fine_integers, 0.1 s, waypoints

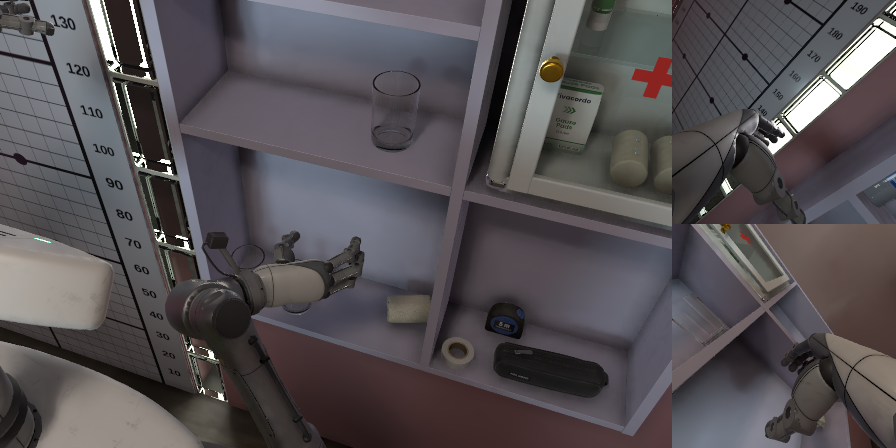R 565 -68 336, 97 4 -25, 5 -100 0, 82, tips 11 2 134, 25 100 135, 7 101 135, -11 101 131. L 533 325 670, 78 -60 -18, -61 -79 2, 104, tips 9 10 133, 25 -112 135, 7 -113 135, -11 -113 131. Camera -70 -312 1048, 67 24 -70, 34 -94 1
56481,-6752,33599,-24677,-580,-19016,8242,1063,182,13364,2521,10034,13518,685,10053,13511,-1146,10067,13113,53264,32465,67030,20277,-6683,16681,10370,877,987,13311,2492,-11248,13484,653,-11251,13532,-1135,-11323,13129

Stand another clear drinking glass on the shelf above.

56226,-5095,28178,-24833,-253,-19028,8243,1009,164,13357,2518,10051,13517,682,10070,13512,-1142,10083,13112,53310,32362,67056,20281,-6698,16692,10370,878,986,13311,2492,-11249,13484,653,-11251,13532,-1135,-11323,13129
